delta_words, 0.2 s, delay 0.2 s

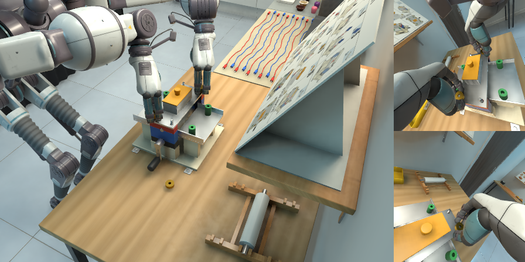R -123 632 759, 0 100 0, 15 0 -99, 20, tips 22 39 153, 33 79 155, 9 80 155. L 17 633 899, -1 100 1, -16 -1 99, 19, tips 21 -39 153, 34 -79 154, 9 -78 154. Base. Camera 1607, 1 68 73, 100 -1 0

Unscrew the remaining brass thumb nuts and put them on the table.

R left 2 near 1 ccw 43 close 19t504536484i497480493m499482491 L left 1 up 1 ccw 39 tipright 1 close 18t506461483i497521492m499518492 B500500500
